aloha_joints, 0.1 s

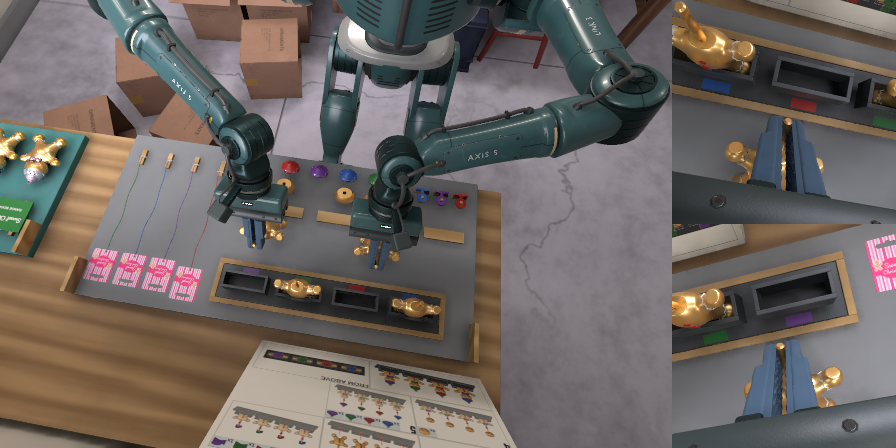R joints 108 43 -116 104 74 -60 -114, 555 -199 111, 47 0 -88, 1 -100 0, 6. L joints 99 16 -104 91 70 -73 -100, 555 24 111, 47 1 -88, 1 -100 -1, 6. Torso joints 332. Base. Camera 733 -22 746, -35 -6 -94, -17 98 1
[1.725, 0.284, -1.807, 1.581, 1.228, -1.271, -1.744, 0.05, 1.890, 0.756, -2.028, 1.808, 1.288, -1.050, -1.994, 0.05, 0.332, 0.000, 0.000, 0.000]

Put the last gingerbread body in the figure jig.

[1.769, 0.278, -1.857, 1.669, 1.075, -1.251, -1.595, 0.00, 1.904, 0.811, -2.040, 1.911, 1.081, -1.015, -1.854, 0.00, 0.328, 0.000, 0.000, 0.000]
